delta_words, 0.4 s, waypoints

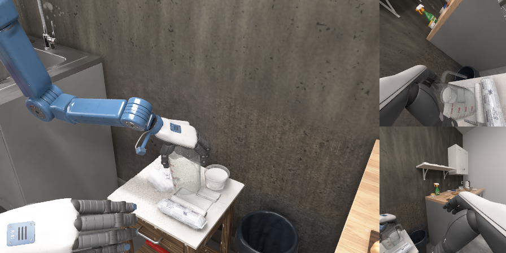R -187 520 477, 37 67 65, 92 -36 -14, 136, tips 21 -15 175, 30 148 177, 6 149 178, -18 150 173, -40 147 146. L -9 755 958, 9 96 28, -99 11 -6, 108, tips 22 -1 177, 29 -129 178, 6 -131 178, -18 -126 173, -38 -127 155. Camera 962, 1 53 85, 100 -1 0

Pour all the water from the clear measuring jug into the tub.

R near 1 tipaway 0 L left 100 down 2 away 4 tipaway 6 ccw 12 tipleft 5 close 15t499477501i499512500m500506500r500504500l500498500
